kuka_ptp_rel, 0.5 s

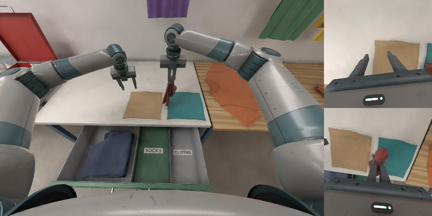R joints 88 18 -82 83 87 -97 64, 666 -53 358, 0 -1 -100, 1 -100 1, 10. L joints 82 38 -84 97 70 -86 69, 701 221 297, 25 5 -97, 18 -98 0, 71. Torso joints 694. Base. Head 0 51. Camera 132 1 793, 62 0 -79, 0 -100 0

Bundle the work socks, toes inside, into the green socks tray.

R: PTP_REL {A1 -0.01, A2 -0.05, A3 -0.01, A4 -0.10, A5 -0.01, A6 0.00, A7 -0.05}
R: GRIP(5.7)
L: PTP_REL {A1 -0.02, A2 -0.01, A3 0.00, A4 -0.07, A5 0.01, A6 0.03, A7 -0.06}
SET_base({forward -7.1, left 0.2, turn_left 0.04})
